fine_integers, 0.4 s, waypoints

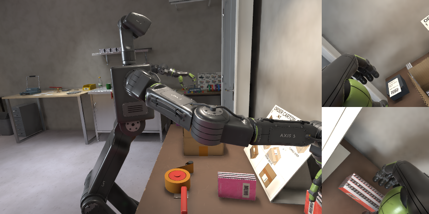R 505 -581 97, -25 9 -96, 91 -33 -27, 60, tips 15 9 124, 21 84 125, 4 84 125, -12 85 121, -27 87 109. L 450 301 351, 44 -17 -88, -82 33 -47, 47, tips 15 -16 124, 21 -77 126, 4 -78 125, -12 -78 121, -27 -80 109. Base. Camera -58 -938 528, 22 95 -23, 97 -24 -7
50502,-58079,9670,-23856,-16726,2322,6007,1493,910,12402,2112,8420,12496,384,8414,12495,-1219,8483,12140,-2725,8702,10932,45008,30124,35060,-15708,23246,-5734,4651,1535,-1582,12426,2085,-7701,12561,418,-7765,12497,-1202,-7810,12139,-2706,-7965,10903,0,0,0

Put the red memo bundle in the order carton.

50364,-58140,6643,-23872,-16749,2285,6041,1504,863,12400,2107,8449,12495,388,8443,12497,-1215,8512,12140,-2711,8700,10933,44849,30076,35108,-15697,23239,-5735,4656,1537,-1570,12427,2111,-7665,12560,416,-7748,12492,-1197,-7871,12136,-2711,-7978,10902,6,22,0
